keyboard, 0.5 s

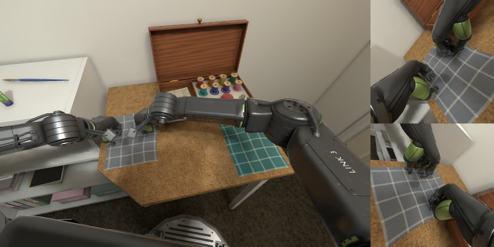R -140 501 349, 1 100 -1, -76 1 65, 0, tips 17 53 116, 21 63 124, 4 68 123, -12 68 122, -28 69 109. L -259 499 321, -1 100 0, -15 0 -99, 25, tips 15 -31 124, 21 -74 125, 4 -68 125, -12 -52 121, -28 -58 109. Base. Head 9 52. Camera 514, 0 78 62, 100 0 0

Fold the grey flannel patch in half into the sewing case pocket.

R> a2 r4 w1 z11 thumb -3 -19 13 index 1 17 5 middle 0 -3 3 ring 0 -10 0 little 0 -11 0 L> d1 r5 w2 i1 x7 thumb 0 -6 0 index 1 0 0 ring 0 2 1 little 1 7 0
